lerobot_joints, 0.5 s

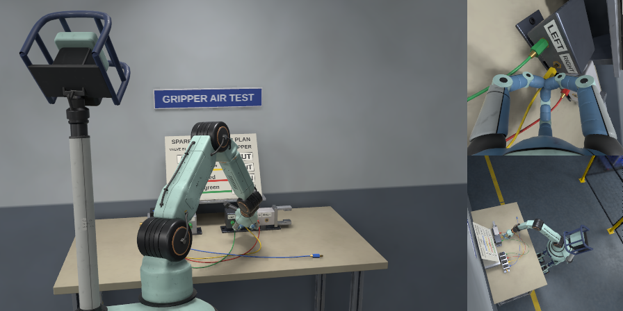R joints 43 37 105 -69 -32 104, 508 -363 52, 72 -10 -69, 24 -90 37, 1, tips 0 -9 133, 5 3 131, -9 6 133. Torso joints 233. Base. Camera -1301 69 804, 95 -20 -24, -21 -98 0
{"j1.pos": 43.1, "j2.pos": 36.5, "j3.pos": 105.5, "j4.pos": -69.5, "j5.pos": -31.8, "j6.pos": 104.5, "grip.pos": 1, "thumb_x.pos": 0.0, "thumb_y.pos": -9.4, "thumb_z.pos": 132.7, "index_x.pos": 4.9, "index_y.pos": 3.2, "index_z.pos": 130.5, "middle_x.pos": -8.9, "middle_y.pos": 5.9, "middle_z.pos": 132.7, "t1.pos": 232.8, "forward.pos": 0.0, "left.pos": 0.0, "turn_left.pos": 0.0}

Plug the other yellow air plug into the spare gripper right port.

{"j1.pos": 41.5, "j2.pos": 38.3, "j3.pos": 101.3, "j4.pos": -71.7, "j5.pos": -30.0, "j6.pos": 108.4, "grip.pos": 0, "thumb_x.pos": 0.0, "thumb_y.pos": -3.8, "thumb_z.pos": 128.8, "index_x.pos": 0.6, "index_y.pos": 0.0, "index_z.pos": 127.3, "middle_x.pos": -1.6, "middle_y.pos": 0.6, "middle_z.pos": 127.5, "t1.pos": 232.8, "forward.pos": -0.3, "left.pos": 0.1, "turn_left.pos": 0.0}
